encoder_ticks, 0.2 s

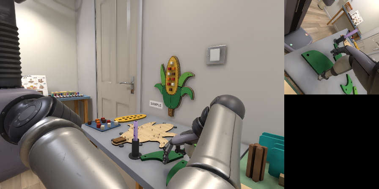R joints 135 110 64 106 -62 -103 -74, 301 -376 37, 0 0 -100, 13 99 0, 77, tips 12 -6 105, 20 84 105, 5 84 105, -8 34 55. Torso joints 605. Base. Camera -74 -477 286, 84 52 -13, 53 -85 2
3586,3305,2777,3252,1346,872,1204,77,12,-6,105,20,84,105,5,84,105,-8,34,55,605,0,0,2048

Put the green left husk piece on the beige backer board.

3576,3317,2759,3250,1331,892,1183,77,12,-6,105,20,85,105,5,84,105,-8,33,55,605,0,0,2048
